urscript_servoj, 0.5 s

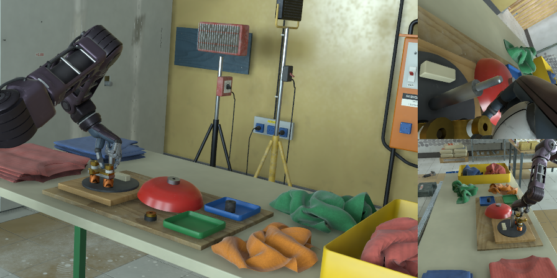R joints 120 -1 -136 93 98 -79 120, 499 -51 100, -18 -18 -97, 70 -72 0, 10, tips 13 24 104, 13 55 105, 6 38 53, -8 35 47, -18 35 43. Torso joints 565. Base. Camera -644 -1062 505, 84 51 -20, 53 -84 7
servoj([2.0954, -0.0088, -2.3750, 1.6227, 1.7166, -1.3831, 2.0969])
rq_move(223)
set_thumb([0.013, 0.024, 0.104])
set_index([0.013, 0.055, 0.105])
set_middle([0.006, 0.038, 0.053])
set_ring([-0.008, 0.035, 0.047])
set_little([-0.018, 0.035, 0.043])
set_torso([0.565])
set_base([0.000, 0.000, 0.0000])

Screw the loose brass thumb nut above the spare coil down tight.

servoj([2.1359, 0.0486, -2.3734, 1.7759, 1.5374, -1.2671, 1.9994])
rq_move(209)
set_thumb([0.013, 0.020, 0.104])
set_index([0.013, 0.059, 0.105])
set_ring([-0.008, 0.035, 0.048])
set_little([-0.018, 0.035, 0.042])
set_base([0.000, 0.000, 0.0001])
